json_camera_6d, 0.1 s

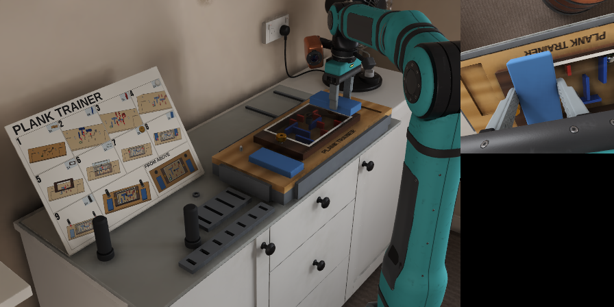R 298 -143 1509, 2 86 50, -66 39 -64, 57. Camera 792, -3 -86 -50
{"arm": {"position": [0.298, -0.143, 1.509], "rotation": [0.752, 0.317, -0.577, -0.659, 0.389, -0.644], "gripper": 0.057}}

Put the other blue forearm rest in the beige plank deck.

{"arm": {"position": [0.340, -0.169, 1.554], "rotation": [0.753, 0.314, -0.578, -0.658, 0.397, -0.640], "gripper": 0.047}}
